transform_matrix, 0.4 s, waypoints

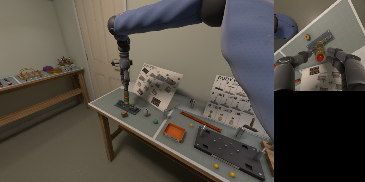R 823 101 1063, -1 0 -100, 96 29 -1, 46, tips 0 -35 177, 15 34 178, -15 34 178. Base. Head 2 28. Camera 148 1 1364, 88 3 -47, 3 -100 0
matrix: -0.290 0.957 -0.014 0.823 0.957 0.290 -0.001 0.101 0.003 -0.014 -1.000 1.063; gripper: 0.046; thumb: 0.000 -0.035 0.177; index: 0.015 0.034 0.178; middle: -0.015 0.034 0.178
base: 0.000 0.000 0.000
head: 0.034 0.488

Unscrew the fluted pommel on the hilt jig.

matrix: -0.290 0.957 -0.013 0.823 0.957 0.290 -0.002 0.101 0.002 -0.013 -1.000 1.063; gripper: 0.031; thumb: 0.000 -0.026 0.177; index: 0.015 0.024 0.178; middle: -0.015 0.025 0.178
